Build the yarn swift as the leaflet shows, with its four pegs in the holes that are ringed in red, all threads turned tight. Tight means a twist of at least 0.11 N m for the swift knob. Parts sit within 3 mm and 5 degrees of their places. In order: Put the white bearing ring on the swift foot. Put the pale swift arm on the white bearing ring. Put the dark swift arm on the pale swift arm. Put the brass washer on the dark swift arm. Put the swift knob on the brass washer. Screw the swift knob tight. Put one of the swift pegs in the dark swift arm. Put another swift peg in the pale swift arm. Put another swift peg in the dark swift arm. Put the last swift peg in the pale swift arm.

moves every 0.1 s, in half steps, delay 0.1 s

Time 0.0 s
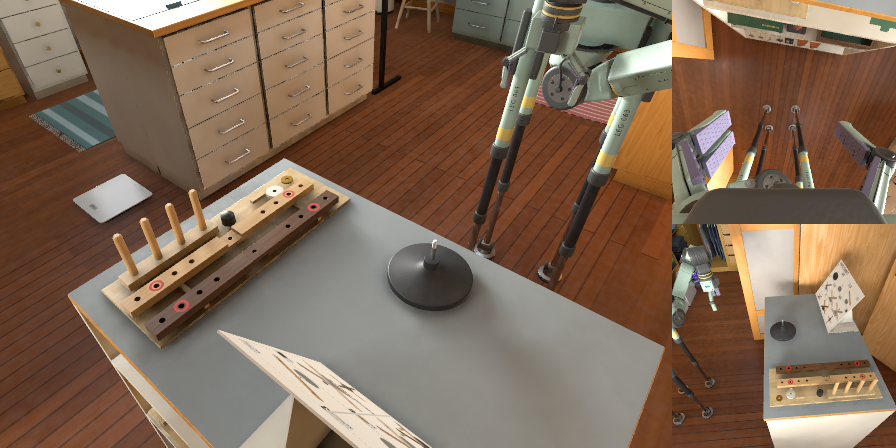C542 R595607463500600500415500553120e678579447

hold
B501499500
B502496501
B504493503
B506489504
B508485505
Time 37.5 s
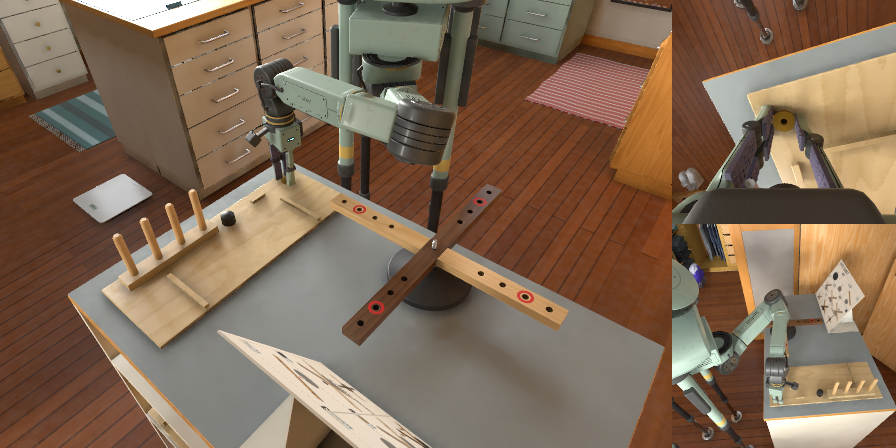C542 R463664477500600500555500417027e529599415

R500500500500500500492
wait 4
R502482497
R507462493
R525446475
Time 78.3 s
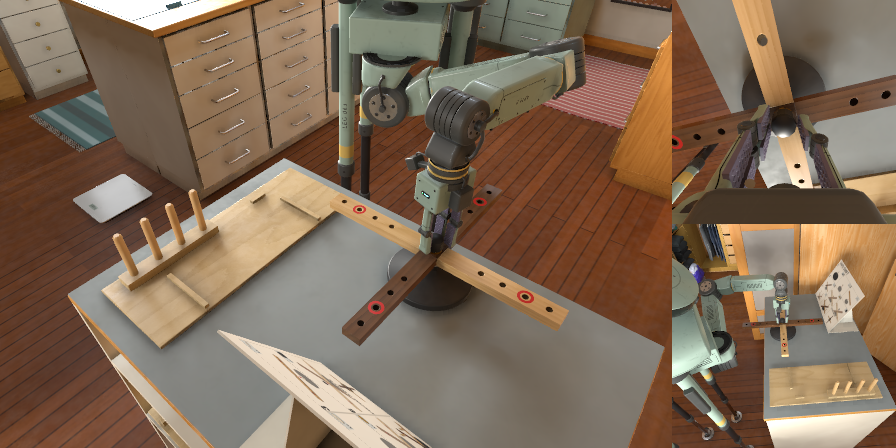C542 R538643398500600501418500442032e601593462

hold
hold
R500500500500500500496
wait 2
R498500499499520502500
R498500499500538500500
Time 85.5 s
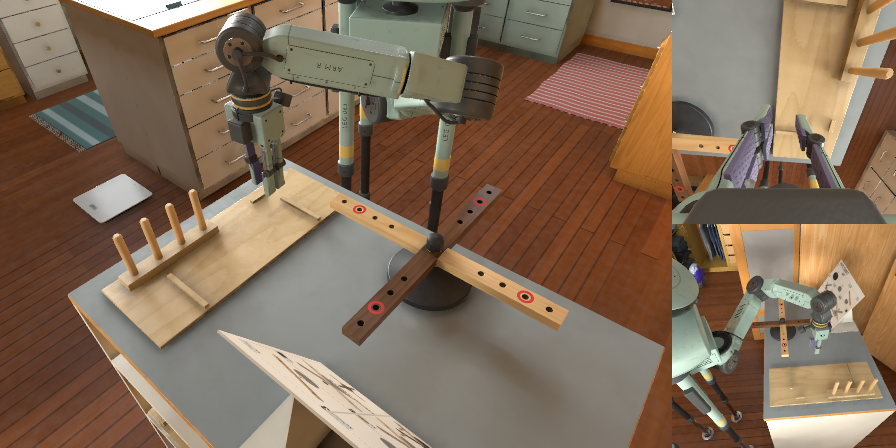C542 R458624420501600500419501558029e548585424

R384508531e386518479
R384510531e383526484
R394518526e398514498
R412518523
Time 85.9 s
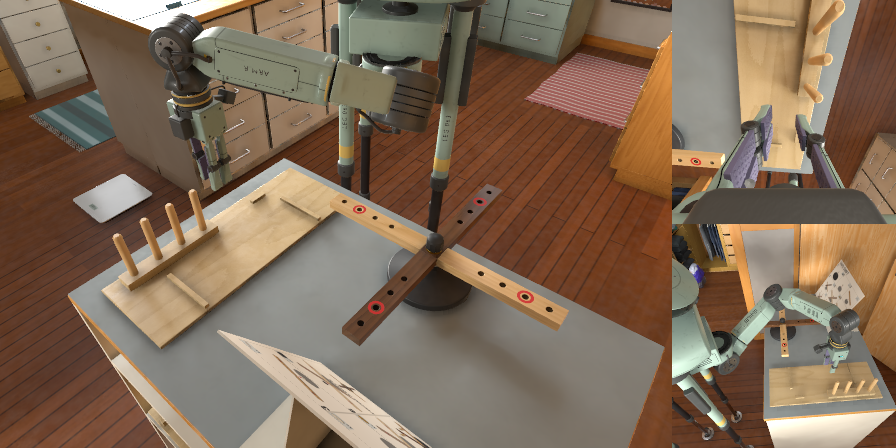C542 R433626427501600500419501558029e522587420

R446520516
R471522505
R489514498
hold
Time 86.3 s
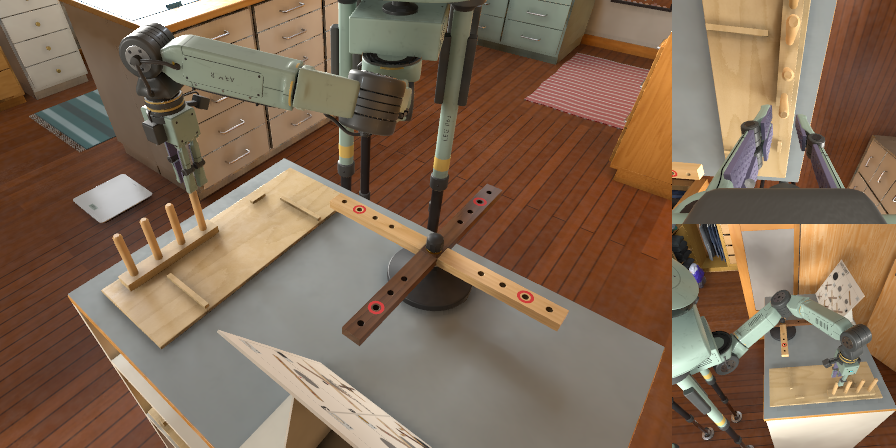C542 R422630431501600500419501558029e509588421

hold
hold
hold
R502516501
R501532503
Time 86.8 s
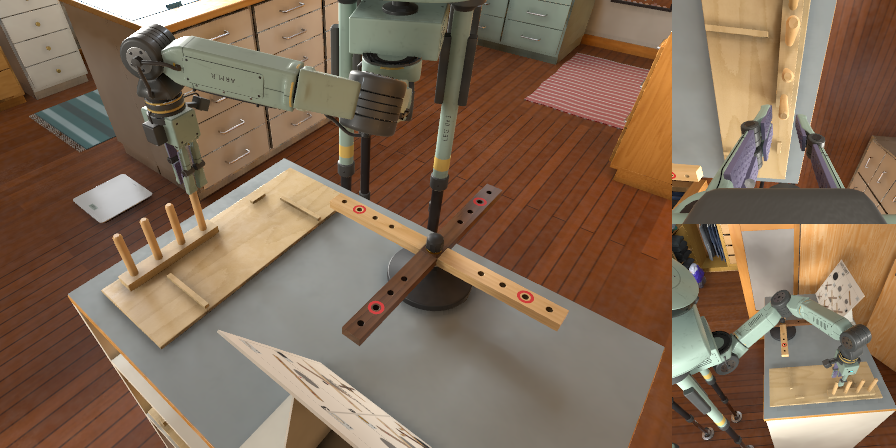C542 R422630430500600500419500558029e510588421

R499542502
R500544500
R501540498
R500532500
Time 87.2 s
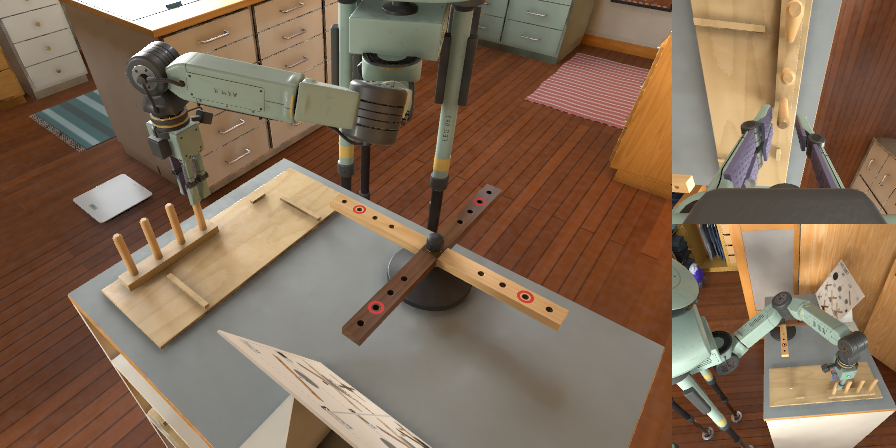C542 R422639431500600500419501558029e510592419

R500518500
hold
hold
R499500502502500501478
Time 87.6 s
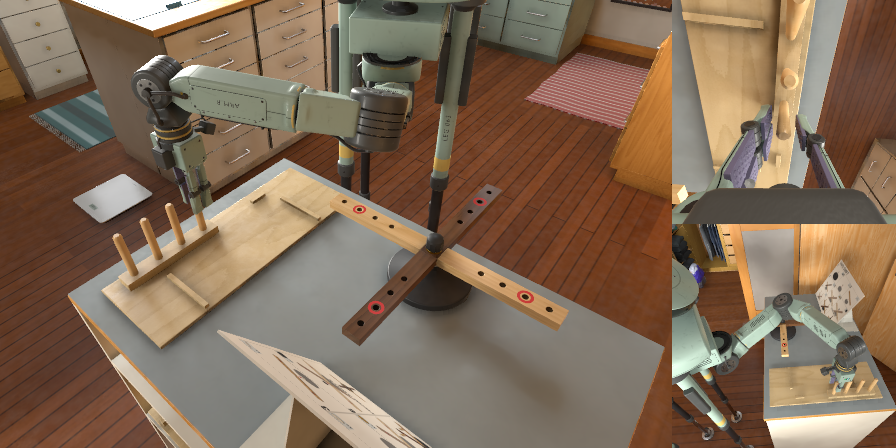C542 R422643430500600500419500558029e511594418

hold
hold
hold
hold
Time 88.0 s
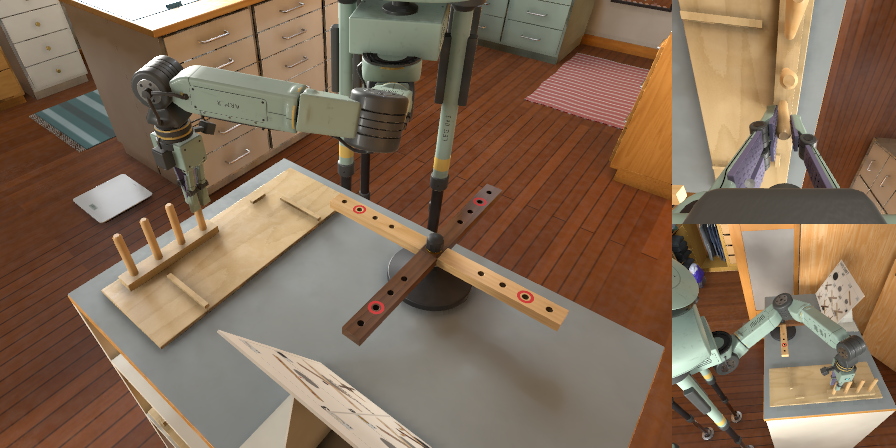C542 R422643431500600501419500558014e511594418

hold
hold
hold
R500484500
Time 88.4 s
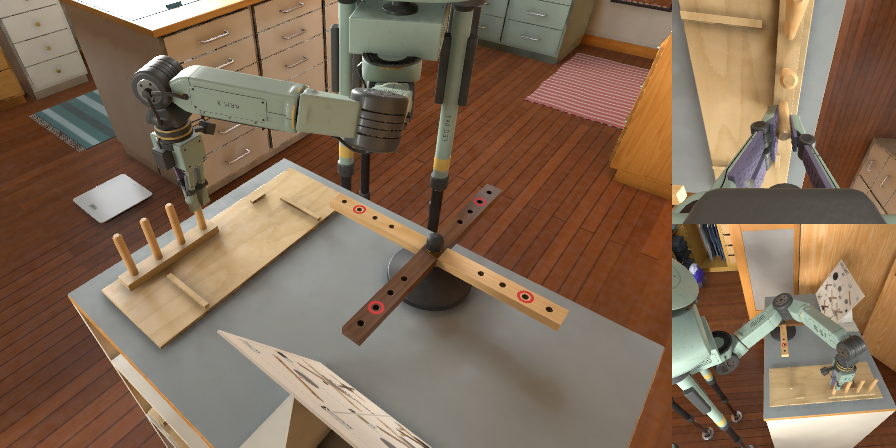C542 R422643431500600500419500558013e511594418

R503466499
R512452500500498500500
R529450499498494499500
R559452499500486500500
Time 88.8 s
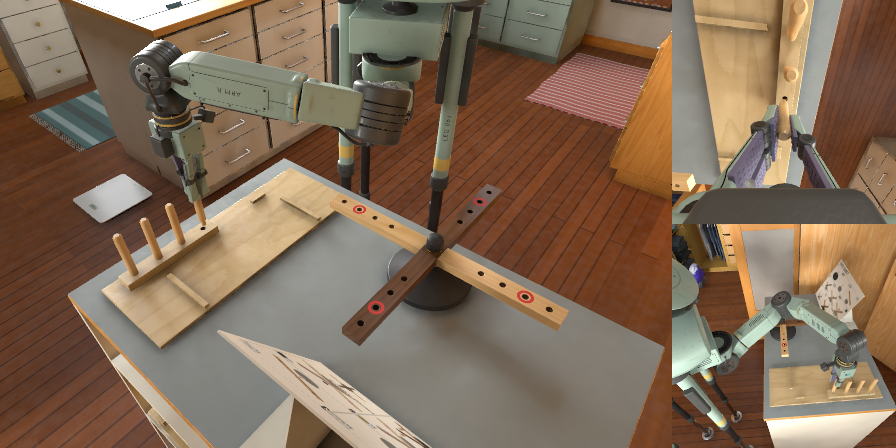C542 R424635431500600500418500557013e511592419

R590456499500478500500
R609464499501474498500
R616472499501474498500e611478515
R619478501501472498500
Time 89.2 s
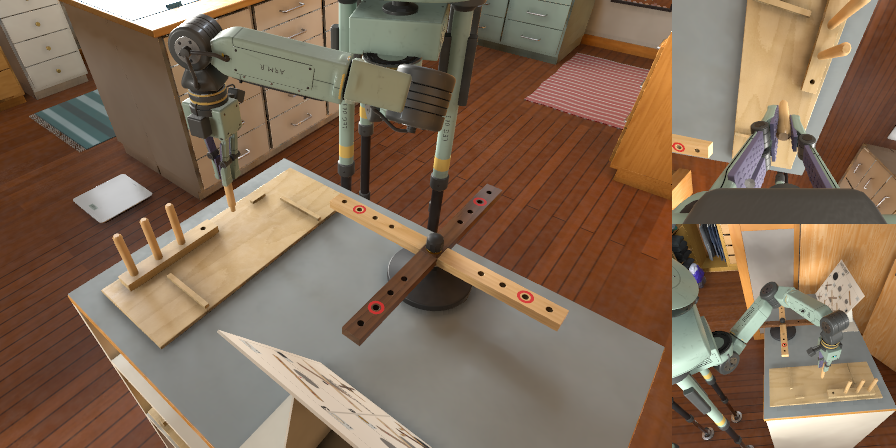C542 R444626431499600500410500543013e528586420

R619482501502472497500
R620488500504472498500
R620490500503472499500
R619490501501472498500
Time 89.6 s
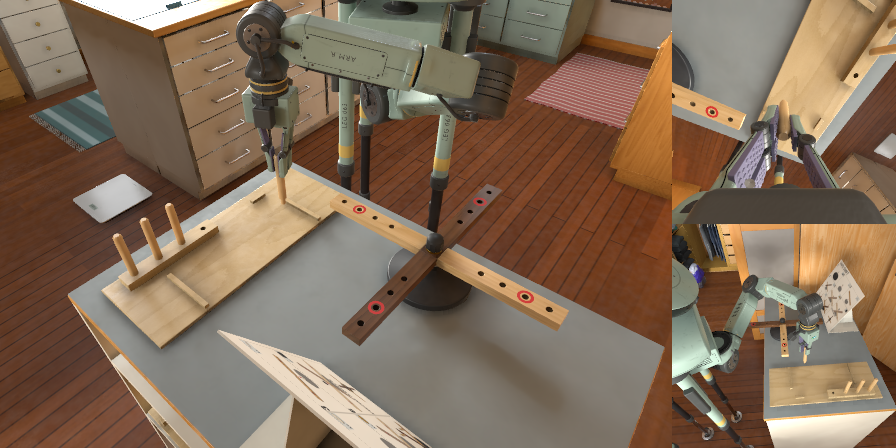C542 R470623431499600500403499523013e555585426

R622492501501472498500e610514559
R623494499501472498500
R620494500502472497500
R623496499502470497500e596520584
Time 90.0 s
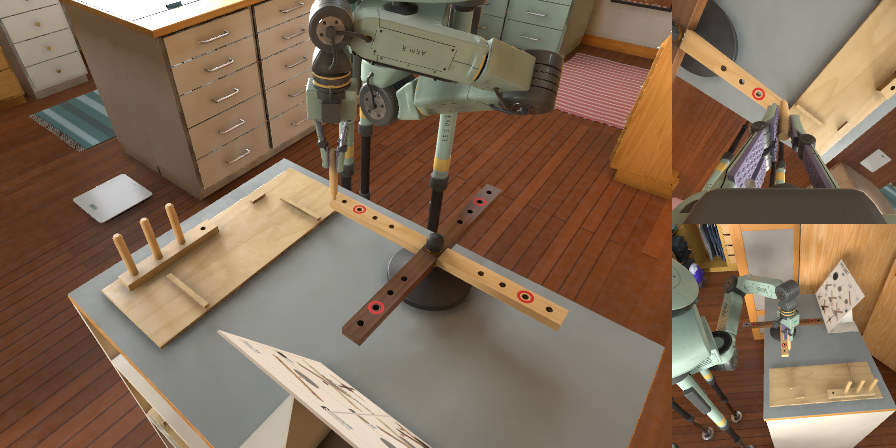C542 R496621431499600500400499502013e579589437

R620496500501472498500e592504606
R622496501501472498500e583492627
R620498500501472498500e568492629
R622498501501470498500e556494634
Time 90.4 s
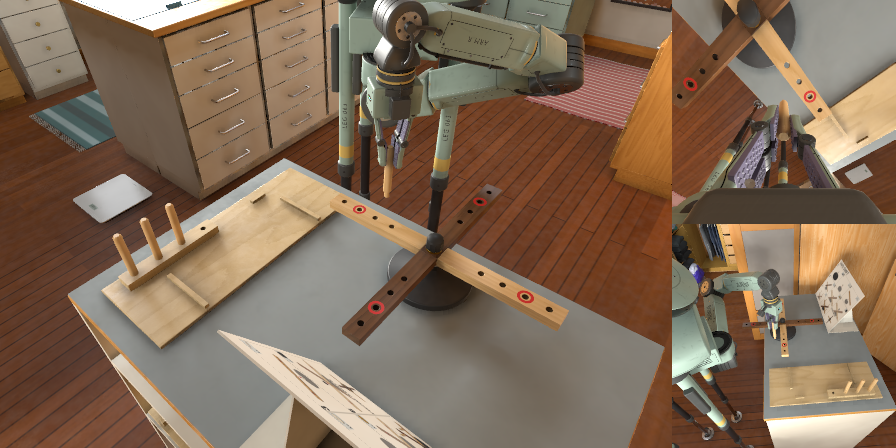C542 R523620431499600500402499481013e599592460

R622498501499472497500e543504621
R622500501499472497500e529502617
R620504500500472500500e516492618
R607508498500474500500e505490598
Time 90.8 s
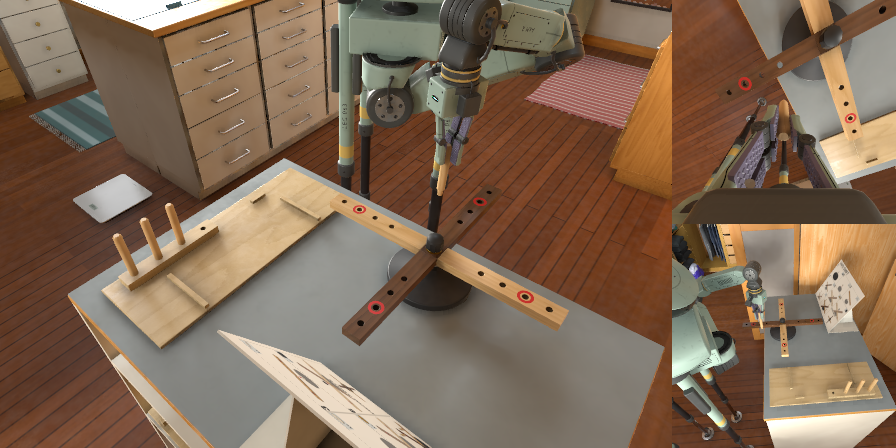C542 R549620431499600500408499460013e609592487

R594510500499478497500e504504569
R564516500499486497500e505514538
R532518498499492497500
R513512498
